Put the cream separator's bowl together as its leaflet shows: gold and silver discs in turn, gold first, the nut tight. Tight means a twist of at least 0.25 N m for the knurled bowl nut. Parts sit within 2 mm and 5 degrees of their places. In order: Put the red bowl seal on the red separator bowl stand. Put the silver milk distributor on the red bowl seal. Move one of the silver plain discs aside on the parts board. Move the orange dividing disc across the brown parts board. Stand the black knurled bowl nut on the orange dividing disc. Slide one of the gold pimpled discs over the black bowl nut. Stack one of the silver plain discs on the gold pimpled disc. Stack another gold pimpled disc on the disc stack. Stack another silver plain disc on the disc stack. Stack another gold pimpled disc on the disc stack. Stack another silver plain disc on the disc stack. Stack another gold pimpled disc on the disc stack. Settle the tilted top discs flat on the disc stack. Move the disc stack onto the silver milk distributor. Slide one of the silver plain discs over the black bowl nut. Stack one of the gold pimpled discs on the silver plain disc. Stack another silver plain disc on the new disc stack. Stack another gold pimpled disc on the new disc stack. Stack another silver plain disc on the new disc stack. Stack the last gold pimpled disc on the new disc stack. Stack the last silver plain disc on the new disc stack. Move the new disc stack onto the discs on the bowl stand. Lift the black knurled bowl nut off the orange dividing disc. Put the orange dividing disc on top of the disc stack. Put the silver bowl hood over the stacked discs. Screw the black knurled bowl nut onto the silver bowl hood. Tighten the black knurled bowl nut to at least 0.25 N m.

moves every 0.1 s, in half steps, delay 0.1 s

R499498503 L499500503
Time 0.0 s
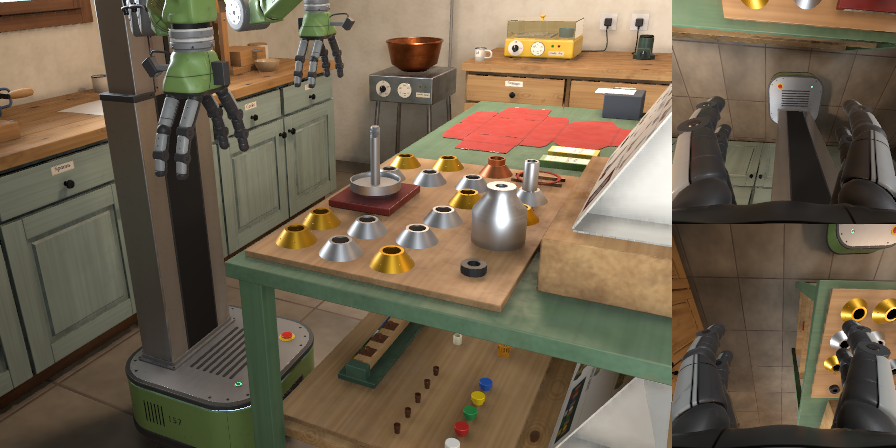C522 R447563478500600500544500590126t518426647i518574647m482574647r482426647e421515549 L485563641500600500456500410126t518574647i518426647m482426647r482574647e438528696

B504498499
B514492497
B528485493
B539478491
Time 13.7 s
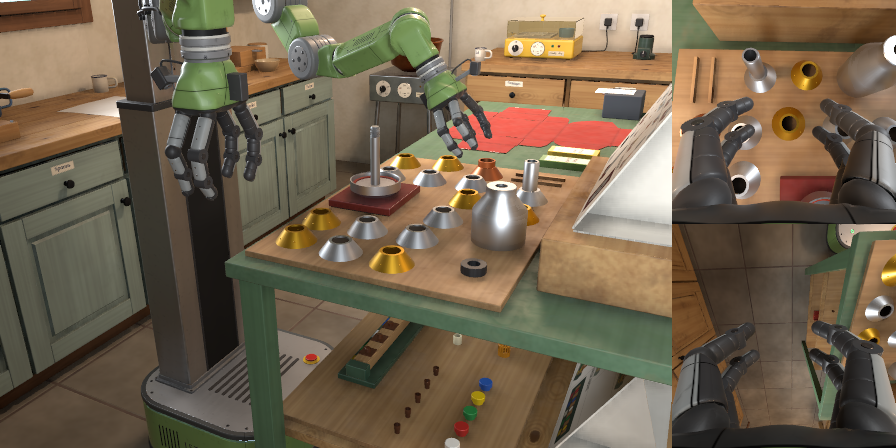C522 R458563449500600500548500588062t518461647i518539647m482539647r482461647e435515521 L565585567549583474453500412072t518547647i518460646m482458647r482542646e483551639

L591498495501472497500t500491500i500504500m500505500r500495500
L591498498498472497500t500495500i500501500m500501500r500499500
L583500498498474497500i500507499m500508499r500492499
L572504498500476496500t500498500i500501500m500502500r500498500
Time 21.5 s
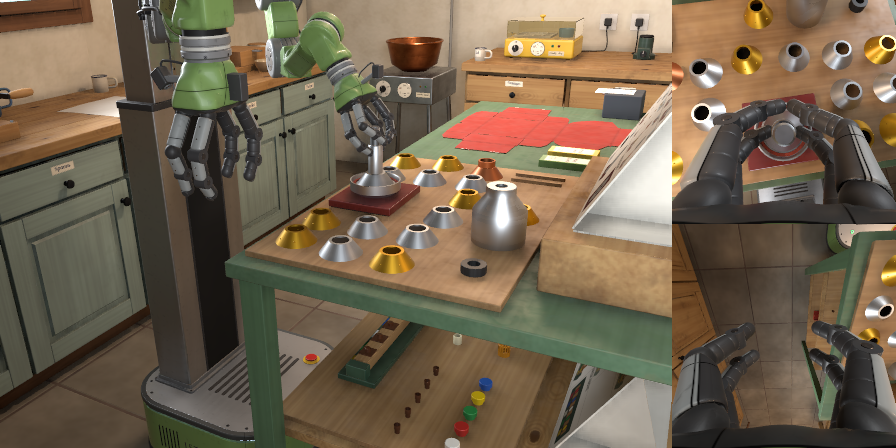C522 R458563449500600500548500588062t518461647i518539647m482539647r482461647e435515521 L517586571545582464438500422000t518510643i518494642m482480646r482520646e464554664

hold
hold
L499498503
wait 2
Lt500505502i500494502m500509497r500491497
L499496503t500514503i500484504m500498499r500502499
Lt500519504i500477505m500490501r500510501
L499498503t500516502i500481503m500489500r500511500
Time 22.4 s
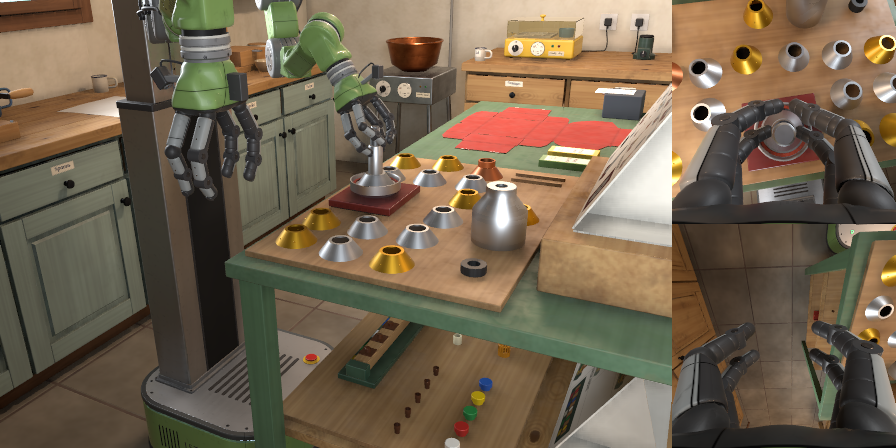C522 R458563449500600500548500588062t518461647i518539647m482539647r482461647e435515521 L517586571545582464438500422010t518515645i518489643m482479646r482521646e464554664

Lr500509501
Lt500503500m500496500r500504500
L499498503i500498500
L498494501
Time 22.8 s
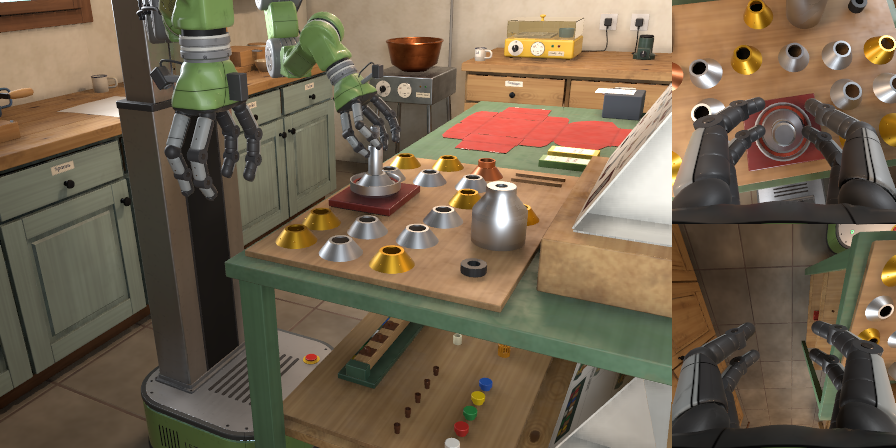C522 R458563449500600500548500588062t518461647i518539647m482539647r482461647e435515521 L517586571545582464438500422044t518531647i518471646m482469646r482531646e464554664

L500476500500502500500
L505464492506504501500
L520482464520510502500
L537512435536518501500
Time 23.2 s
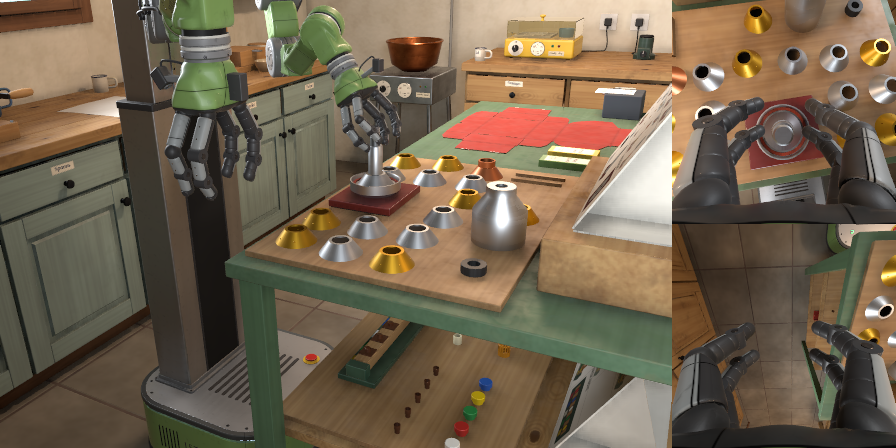C522 R458563449500600500548500588062t518461647i518539647m482539647r482461647e435515521 L517582570544582464436501423045t518531647i518470646m482469646r482531646e465553662

L553534422544524503500
L561546427546526506500
L570550438545526508500
L575548451543526509500
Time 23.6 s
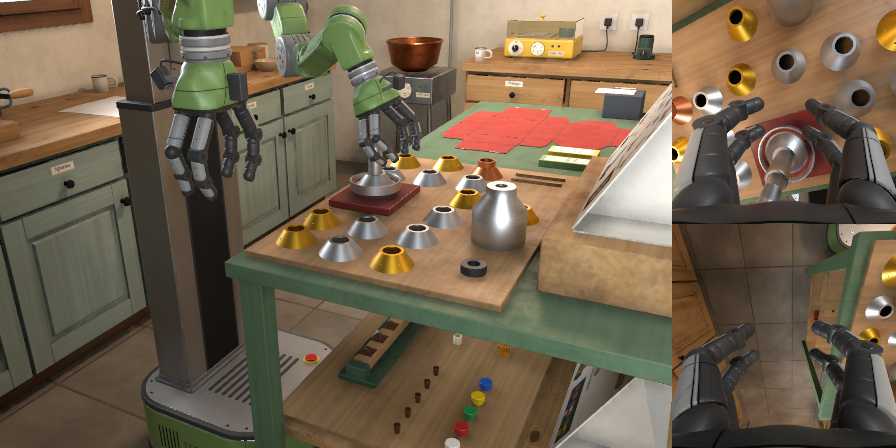C522 R458563449500600500548500588062t518461647i518539647m482539647r482461647e435515521 L527588556538591484426520436045t518531647i518470646m482469646r482531646e475549636

L583548463542528511500
L582546473538526512500
L562542485527520509500
L536536497513512506500
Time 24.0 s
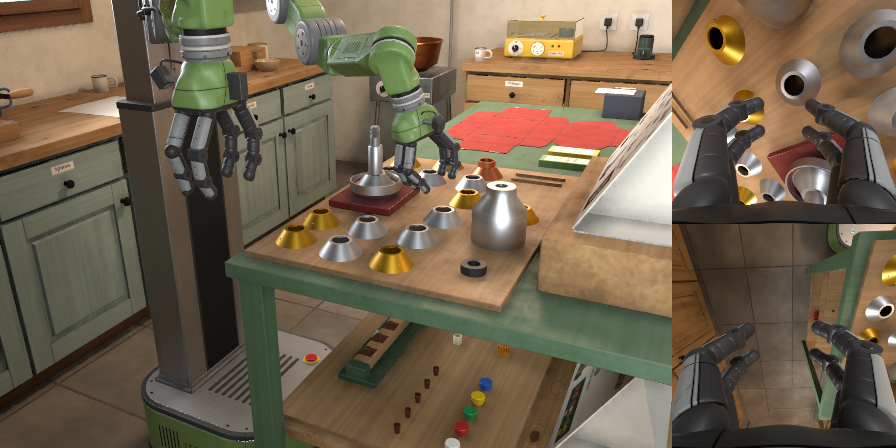C522 R458563449500600500548500588062t518461647i518539647m482539647r482461647e435515521 L543599547531595506414531459045t518531647i518470646m482469646r482531646e489538612

L514524503
hold
L499500503499500498500
hold
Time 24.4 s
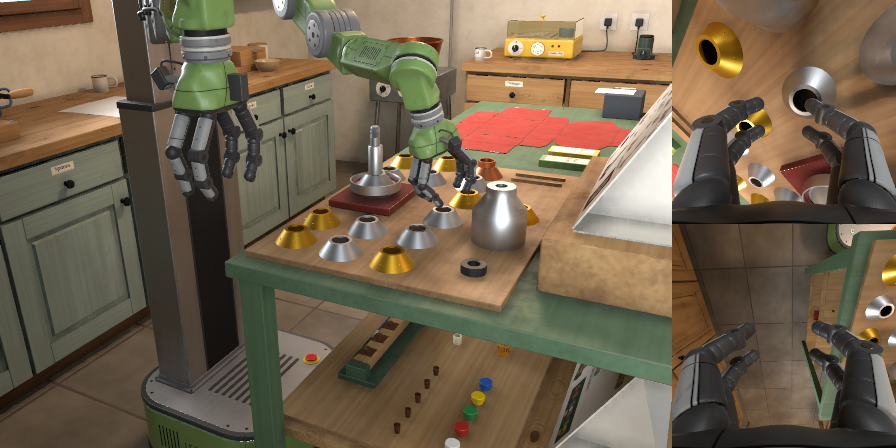C522 R458563449500600500548500588062t518461647i518539647m482539647r482461647e435515521 L548604546528595511411530466045t518531647i518470646m482469646r482531646e493535607

hold
L499500503
hold
hold
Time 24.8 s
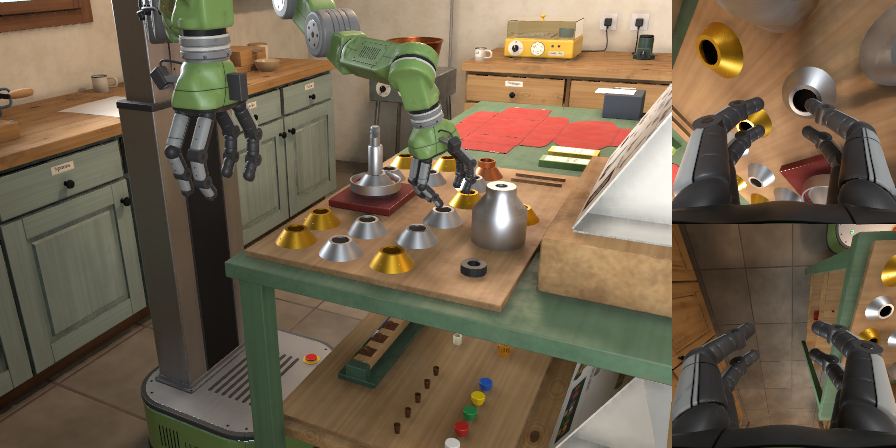C522 R458563449500600500548500588062t518461647i518539647m482539647r482461647e435515521 L548604546529595511411531466045t518531647i518470646m482469646r482531646e493534607

hold
hold
hold
L498498504
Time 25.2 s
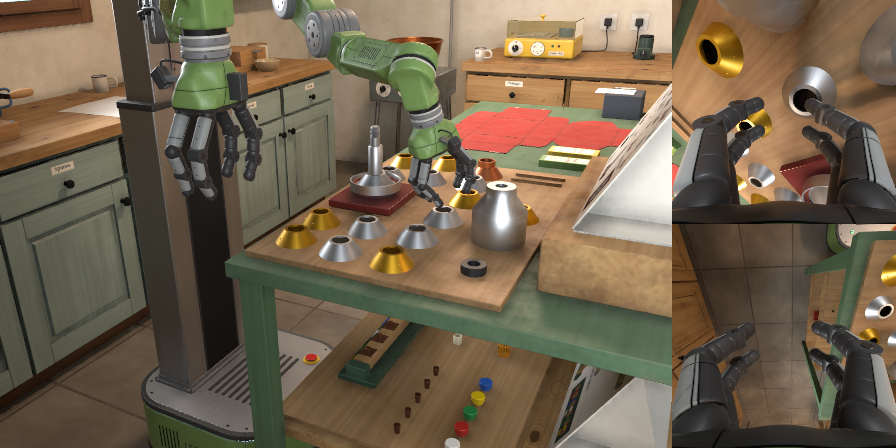C522 R458563449500600500548500588062t518461647i518539647m482539647r482461647e435515521 L548604546529595511411531466045t518531647i518470646m482469646r482531646e493535607

hold
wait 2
Lt500495500i500505500m500505500r500495500
L499500506
Lt500495500m500505500
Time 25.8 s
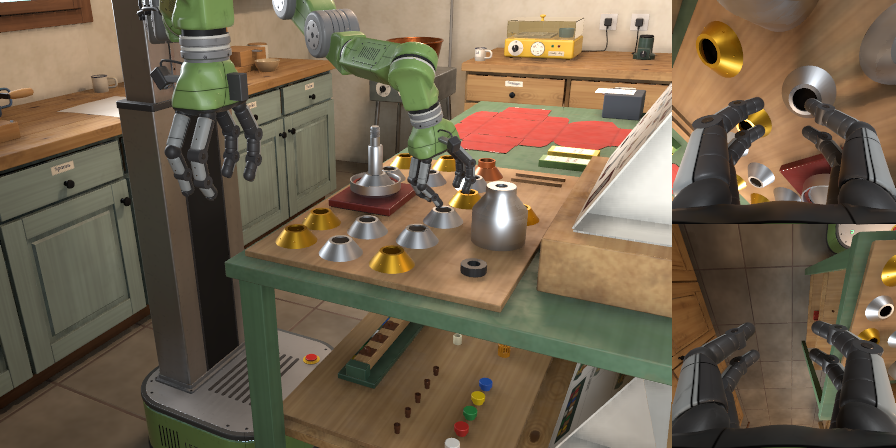C522 R458563449500600500548500588062t518461647i518539647m482539647r482461647e435515521 L548604546529595511411531466043t518530647i518470646m482470646r482530646e493535607

L500502504t500495500i500504500m500505500r500495500
Lt500495500i500504500m500505500r500496500
L499504503t500495500i500504500m500505500r500496500
L499516503t500495500i500504500m500505500r500496500
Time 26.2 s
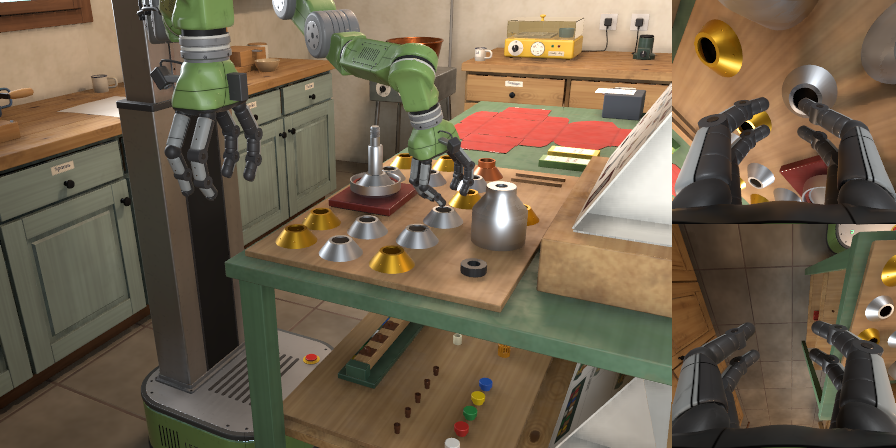C522 R458563449500600500548500588062t518461647i518539647m482539647r482461647e435515521 L548605547529595511411531466030t518523647i518476646m482476646r482524646e493535608

L498530504t500495500i500504500m500505500r500496500
L498532504t500495500i500504500m500505500r500496500
L498524504t500495500i500504500m500505500r500496500
L499512503t500495500i500504500m500505500r500496500
